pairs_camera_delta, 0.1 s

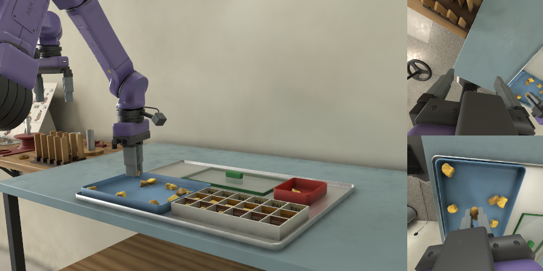R -172 86 1066, 3 98 17, 37 -17 91, 16. L -451 -113 1298, 3 98 17, 94 2 -33, 94. Base. Camera 327, -3 -98 -17

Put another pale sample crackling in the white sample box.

R: position x=+64 y=+3 z=-35 rotation rx=+0.1 ry=+3.9 rz=+0.7 grip=-2 | L: position x=+0 y=+0 z=+0 | base forward=+0 left=+0 turn_left=+0.0
